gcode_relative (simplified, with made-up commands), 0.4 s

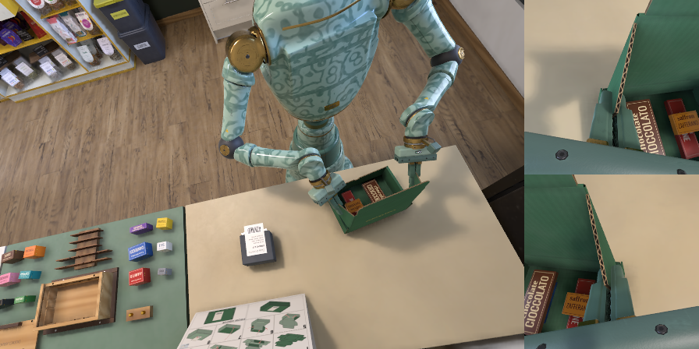R 496 -133 167, 70 22 -68, 32 -95 1, 2. L 496 131 169, 69 -23 -68, -32 -95 -1, 2. Base. Camera 691 -310 1061, -43 -3 -90, 33 93 -19

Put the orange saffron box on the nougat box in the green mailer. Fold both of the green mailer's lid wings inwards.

T1 G91 G1 X-9.7 Y14.2 Z-5.5 A1.7 B-4.2 C-15.9 S0.0
T2 G91 G1 X-9.3 Y-15.1 Z-4.8 A-1.8 B-4.6 C15.8 S0.0
